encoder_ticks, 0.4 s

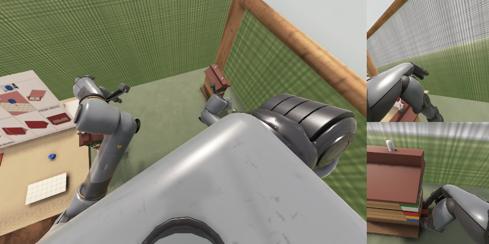R joints -35 16 -7 122 -28 -83 138, 320 -441 26, 49 -14 -86, -46 -88 -13, 12, tips 17 27 123, 25 67 125, 6 43 73, -13 41 64. L joints 16 21 -49 131 -30 -88 79, 507 39 282, 52 -22 -82, -82 -38 -42, 96, tips 17 13 122, 29 -106 123, 6 -107 125, -18 -107 121. Torso joints 710. Base. Camera 100 -34 642, 35 -24 -91, -57 -83 0
1650,2230,1968,3435,1725,1104,3622,12,17,27,123,25,67,125,6,43,73,-13,41,64,2231,2287,1492,3538,1705,1043,2952,96,17,13,122,29,-106,123,6,-107,125,-18,-107,121,710,0,0,2048

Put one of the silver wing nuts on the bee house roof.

1642,2229,1967,3444,1723,1104,3622,15,17,24,124,26,68,125,6,44,75,-13,40,67,2230,2287,1492,3539,1705,1043,2952,96,17,13,122,29,-106,124,6,-107,125,-18,-107,121,710,0,0,2048
